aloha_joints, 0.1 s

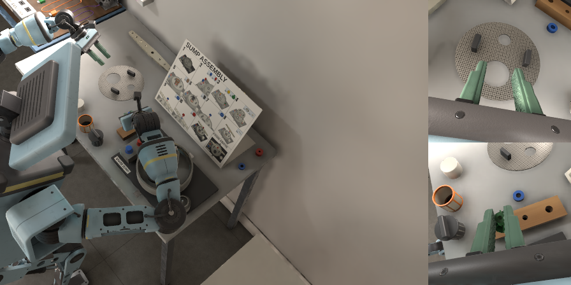R joints 112 39 -74 111 -85 56 -10, 506 -17 979, 14 72 -68, 98 -19 1, 13. L joints 90 58 -47 87 -73 69 -46, 606 293 940, 31 -69 -66, -91 -41 0, 35. Torso joints 356. Base. Camera 19 -796 2271, 43 32 -84, 74 -67 12
[1.575, 1.004, -0.825, 1.527, -1.269, 1.212, -0.806, 0.32, 1.959, 0.678, -1.284, 1.930, -1.486, 0.983, -0.174, 0.12, 0.356, 0.000, 0.000, 0.000]

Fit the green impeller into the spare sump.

[1.576, 1.003, -0.826, 1.526, -1.270, 1.212, -0.805, 0.32, 1.948, 0.847, -1.263, 2.065, -1.547, 0.964, -0.033, 0.00, 0.356, 0.000, 0.000, 0.000]
